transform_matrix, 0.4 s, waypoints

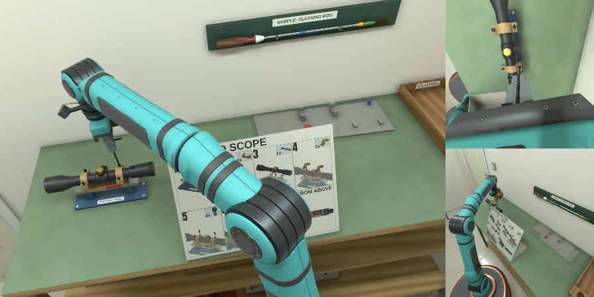R 627 451 1038, 0 0 -100, 99 11 0, 4. Base. Camera -147 204 1757, 70 -6 -72, -15 -99 -7
matrix: -0.106 0.994 0.000 0.627 0.994 0.106 -0.001 0.451 -0.001 0.000 -1.000 1.038; gripper: 0.004
base: 0.000 0.000 0.000

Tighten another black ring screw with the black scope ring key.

matrix: -0.908 0.420 -0.001 0.627 0.420 0.908 -0.004 0.451 -0.001 -0.004 -1.000 1.038
